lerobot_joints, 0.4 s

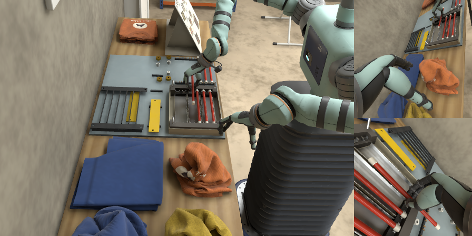R joints 97 55 -113 114 62 -62 119, 482 -157 78, -9 0 -100, 100 -1 -9, 5, tips 13 32 104, 20 50 105, 5 49 105. L joints 76 114 -72 127 126 -49 -2, 392 333 261, 0 0 -100, -77 64 0, 81, tips 13 10 103, 18 -89 104, 3 -90 105. Torso joints 264. Base. Camera 600 1022 927, -4 -75 -66, -100 1 5
{"right_j1.pos": 96.6, "right_j2.pos": 54.9, "right_j3.pos": -112.5, "right_j4.pos": 114.0, "right_j5.pos": 62.2, "right_j6.pos": -62.4, "right_j7.pos": 119.2, "right_grip.pos": 6, "right_thumb_x.pos": 12.8, "right_thumb_y.pos": 31.7, "right_thumb_z.pos": 104.4, "right_index_x.pos": 19.9, "right_index_y.pos": 49.6, "right_index_z.pos": 104.9, "right_middle_x.pos": 5.4, "right_middle_y.pos": 49.4, "right_middle_z.pos": 105.1, "left_j1.pos": 75.8, "left_j2.pos": 113.7, "left_j3.pos": -72.5, "left_j4.pos": 126.8, "left_j5.pos": 126.4, "left_j6.pos": -48.6, "left_j7.pos": -1.5, "left_grip.pos": 100, "left_thumb_x.pos": 12.7, "left_thumb_y.pos": 10.4, "left_thumb_z.pos": 103.3, "left_index_x.pos": 17.8, "left_index_y.pos": -89.1, "left_index_z.pos": 104.3, "left_middle_x.pos": 3.4, "left_middle_y.pos": -89.5, "left_middle_z.pos": 105.2, "t1.pos": 263.9, "forward.pos": 0.0, "left.pos": 0.0, "turn_left.pos": 0.0}

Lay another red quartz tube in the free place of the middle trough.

{"right_j1.pos": 95.8, "right_j2.pos": 41.7, "right_j3.pos": -109.9, "right_j4.pos": 109.6, "right_j5.pos": 60.4, "right_j6.pos": -71.5, "right_j7.pos": 131.7, "right_grip.pos": 0, "right_thumb_x.pos": 13.7, "right_thumb_y.pos": 42.7, "right_thumb_z.pos": 100.5, "right_index_x.pos": 19.2, "right_index_y.pos": 45.2, "right_index_z.pos": 103.3, "right_middle_x.pos": 5.0, "right_middle_y.pos": 44.1, "right_middle_z.pos": 102.8, "left_j1.pos": 75.8, "left_j2.pos": 113.7, "left_j3.pos": -72.5, "left_j4.pos": 127.0, "left_j5.pos": 126.3, "left_j6.pos": -48.5, "left_j7.pos": -1.3, "left_grip.pos": 100, "left_thumb_x.pos": 12.7, "left_thumb_y.pos": 10.4, "left_thumb_z.pos": 103.3, "left_index_x.pos": 17.8, "left_index_y.pos": -89.1, "left_index_z.pos": 104.3, "left_middle_x.pos": 3.4, "left_middle_y.pos": -89.5, "left_middle_z.pos": 105.2, "t1.pos": 264.2, "forward.pos": 0.2, "left.pos": 0.0, "turn_left.pos": 0.0}
